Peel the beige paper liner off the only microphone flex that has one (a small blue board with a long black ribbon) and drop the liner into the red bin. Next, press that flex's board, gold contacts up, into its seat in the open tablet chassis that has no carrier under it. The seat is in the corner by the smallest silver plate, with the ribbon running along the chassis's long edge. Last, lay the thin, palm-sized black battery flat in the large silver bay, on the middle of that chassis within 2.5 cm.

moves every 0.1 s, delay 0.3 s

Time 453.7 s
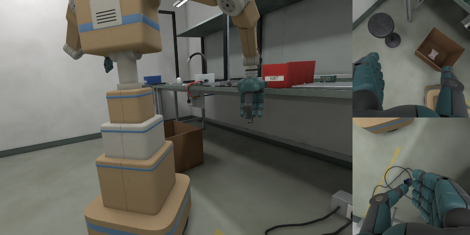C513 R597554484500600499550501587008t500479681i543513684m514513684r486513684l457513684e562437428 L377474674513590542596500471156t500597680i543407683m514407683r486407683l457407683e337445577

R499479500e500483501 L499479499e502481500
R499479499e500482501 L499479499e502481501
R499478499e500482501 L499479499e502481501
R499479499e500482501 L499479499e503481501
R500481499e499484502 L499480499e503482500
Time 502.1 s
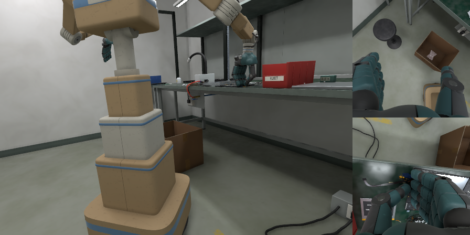C513 R614518556492599511442486580001t500484680i543511684m514511684r486511684l457511684e571433485 L376451674513590542596500471156t500597680i543407683m514407683r486407683l457407683e339422576

R496503502i500507502m500507502r500507502l500507502
R496499503i500502503m500502503r500502503l500502503 L500498498
R496495501i500495501m500495501r500495501l500495501
R498493499i500493501m500493501r500493501l500493501
R504489498i500492499m500492499r500492499l500492499 L498498498
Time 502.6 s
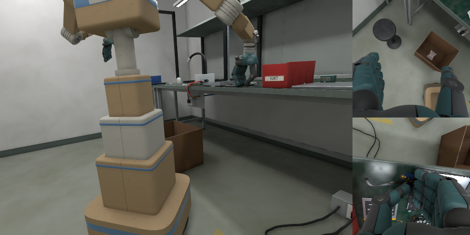C513 R615518556492599511442487581010t500484680i543520684m514520684r486520684l457520684e571433485 L377451675513590542596500471156t500597680i543407683m514407683r486407683l457407683e338422576

R509488499i500497498m500497498r500497498l500497498
R507491499i500500498m500500498r500500498l500500498
Ri500502499m500502499r500502499l500502499
hold
hold
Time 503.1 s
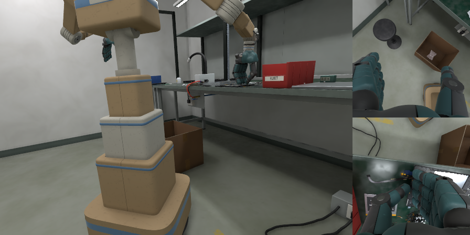C513 R616515557493599510442488581003t500484680i543513685m514513685r486513685l457513685e572432484 L377451674513590542596500471156t500597680i543407683m514407683r486407683l457407683e338422576

R495500496499500499500t500497500i500501500m500501500r500501500l500501500
R490501492t500492500i500506500m500506500r500506500l500506500
R488501490t500492500
R489500490
R490500491499500499500
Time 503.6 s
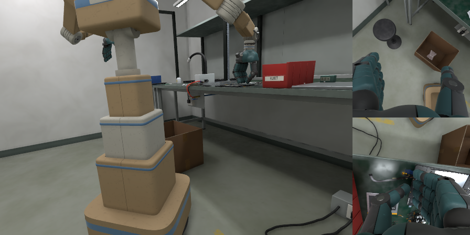C513 R616515556493599509442489581007t500483680i543515684m514515684r486515684l457515684e572432484 L377451674513590542596500471156t500597680i543407683m514407683r486407683l457407683e338422576

R490501491
R489501491
R490500491
R494499494
R498499497499500500500
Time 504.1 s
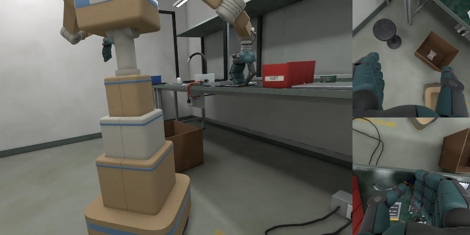C513 R610516550495600508442490581019t500476681i543521684m514521684r486521684l457521684e571433476 L377451674513590542596500471156t500597680i543407683m514407683r486407683l457407683e338422576

hold
R499498500500500500500
hold
R499499499
R499501499
